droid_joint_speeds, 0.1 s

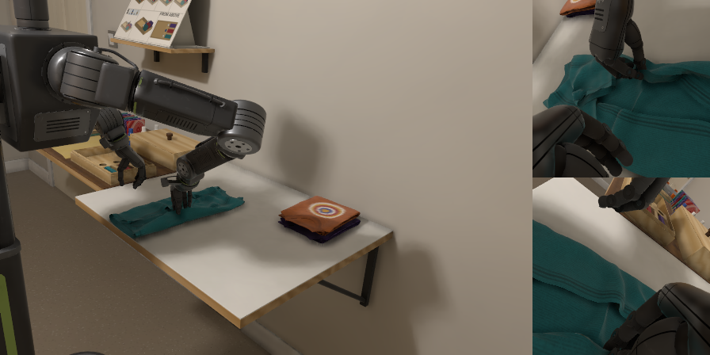R joints 73 39 -119 110 43 -24 24, 386 -49 815, 0 0 -100, 31 95 0, 0, tips 14 34 105, 18 45 106, 4 43 107, -11 38 103, -23 40 92. L joints 54 47 -96 137 28 -77 66, 306 86 875, -20 11 -97, -84 49 23, 24, tips 13 -21 104, 17 -57 105, 3 -57 105, -10 -58 102, -23 -60 92. Torso joints 782. Base. Camera -318 -1037 1385, 69 63 -35, 69 -72 7

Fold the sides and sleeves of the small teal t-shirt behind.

[-0.24, 0.30, 0.15, 0.01, -0.25, 0.48, -0.07, 1.00, 0.000, 0.000, 0.000, 0.000, 0.000, 0.000, 0.000, 0.000, 0.000, 0.000, 0.000, 0.000, 0.000, 0.000, 0.000, 0.00, 0.00, 0.00, 0.00, 0.00, 0.00, 0.00, 0.70, 0.000, 0.000, 0.000, 0.000, 0.000, 0.000, 0.000, 0.000, 0.000, 0.000, 0.000, 0.000, 0.000, 0.000, 0.000, 0.000, 0.000, 0.000, 0.00]
